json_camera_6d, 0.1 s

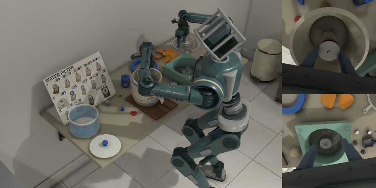R 275 -346 2535, -1 76 65, 57 -53 63, 64. L 35 -112 2279, 0 76 65, 34 -61 72, 51. Base. Camera 2297, 0 -76 -64
{"right": {"position": [0.275, -0.346, 2.535], "rotation": [-0.820, -0.373, 0.434, 0.572, -0.527, 0.629], "gripper": 0.064}, "left": {"position": [0.035, -0.112, 2.279], "rotation": [-0.941, -0.222, 0.256, 0.339, -0.611, 0.715], "gripper": 0.051}, "base": [0.000, 0.000, 0.000]}

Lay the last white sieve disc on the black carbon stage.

{"right": {"position": [0.275, -0.346, 2.535], "rotation": [-0.820, -0.373, 0.434, 0.572, -0.527, 0.629], "gripper": 0.064}, "left": {"position": [0.035, -0.103, 2.286], "rotation": [-0.941, -0.223, 0.255, 0.339, -0.612, 0.714], "gripper": 0.046}, "base": [0.000, 0.000, 0.000]}
